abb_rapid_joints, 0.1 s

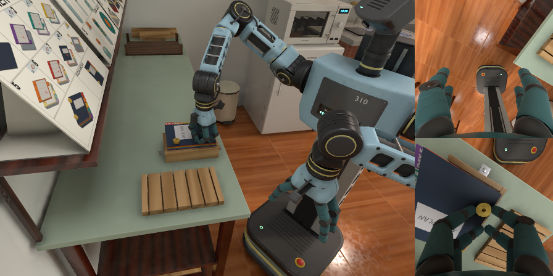R joints -30 130 19 112 -62 63 122, 435 -309 888, 0 0 -100, -2 100 0, 24, tips 19 -20 131, 19 20 132, -19 8 127, -19 -8 127. L joints 99 30 -82 87 -83 103 -32, 500 114 982, 0 0 -100, 0 -100 0, 112, tips 19 66 131, 19 -66 131, -19 -66 131, -19 66 131. Torso joints 602. Base. Camera 900 214 1449, -53 -57 -62, -76 65 6
T_ROB_R: MoveAbsJ [-30.3,130.4,19.1,112.3,-62.0,62.8,121.6], vmax, fine, tool0;
T_ROB_R: g_MoveTo 23.6;
T_ROB_R: Set_thumb [19.0,-20.2,130.9];
T_ROB_R: Set_index [18.6,19.6,131.5];
T_ROB_R: Set_middle [-18.6,8.3,127.4];
T_ROB_R: Set_ring [-18.6,-8.0,127.3];
T_ROB_L: MoveAbsJ [98.6,30.3,-81.7,86.9,-83.1,103.0,-32.0], vmax, fine, tool0;
T_ROB_L: g_MoveTo 111.7;
T_ROB_L: Set_thumb [18.6,66.1,131.0];
T_ROB_L: Set_index [18.6,-66.1,131.0];
T_ROB_L: Set_middle [-18.6,-66.1,131.0];
T_ROB_L: Set_ring [-18.6,66.2,131.0];
Set_torso [602.0];
Set_base [0.0,0.0,0.0];

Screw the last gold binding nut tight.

T_ROB_R: MoveAbsJ [-30.4,130.4,19.2,112.4,-62.0,62.7,121.7], vmax, fine, tool0;
T_ROB_R: g_MoveTo 37.0;
T_ROB_R: Set_thumb [19.0,-25.7,130.9];
T_ROB_R: Set_index [18.6,26.6,131.1];
T_ROB_R: Set_middle [-18.6,21.5,129.9];
T_ROB_R: Set_ring [-18.6,-21.6,129.8];
Set_base [0.1,0.1,0.0];
